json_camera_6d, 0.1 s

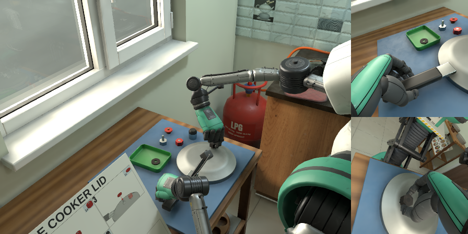R 136 91 1196, 1 83 56, 54 46 -70, 12, tips 16 28 124, 16 65 125, 7 45 63, -10 43 56, -22 42 51. L 6 233 1035, 22 55 81, 84 32 -44, 26, tips 16 -25 124, 21 -66 126, 5 -66 125, -12 -66 122, -28 -65 109. Base. Camera 819, -3 -83 -56
{"right": {"position": [0.136, 0.091, 1.196], "rotation": [0.842, -0.309, 0.442, 0.539, 0.462, -0.705], "gripper": 0.012, "thumb": [0.016, 0.028, 0.124], "index": [0.016, 0.065, 0.125], "middle": [0.007, 0.045, 0.063], "ring": [-0.010, 0.043, 0.056], "little": [-0.022, 0.042, 0.051]}, "left": {"position": [0.006, 0.233, 1.035], "rotation": [0.501, -0.774, 0.389, 0.838, 0.321, -0.441], "gripper": 0.026, "thumb": [0.016, -0.025, 0.124], "index": [0.021, -0.066, 0.126], "middle": [0.005, -0.066, 0.125], "ring": [-0.012, -0.066, 0.122], "little": [-0.028, -0.065, 0.109]}, "base": [0.000, 0.000, 0.000]}

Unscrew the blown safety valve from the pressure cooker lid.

{"right": {"position": [0.136, 0.091, 1.195], "rotation": [0.474, -0.508, 0.719, 0.880, 0.245, -0.408], "gripper": 0.000, "thumb": [0.017, 0.046, 0.119], "index": [0.018, 0.046, 0.119], "middle": [0.007, 0.045, 0.063], "ring": [-0.010, 0.043, 0.056], "little": [-0.021, 0.042, 0.051]}, "left": {"position": [0.005, 0.234, 1.035], "rotation": [0.500, -0.774, 0.388, 0.839, 0.320, -0.441], "gripper": 0.011, "thumb": [0.016, -0.057, 0.112], "index": [0.021, -0.050, 0.120], "middle": [0.004, -0.058, 0.122], "ring": [-0.012, -0.061, 0.120], "little": [-0.028, -0.063, 0.109]}, "base": [0.000, 0.000, 0.000]}
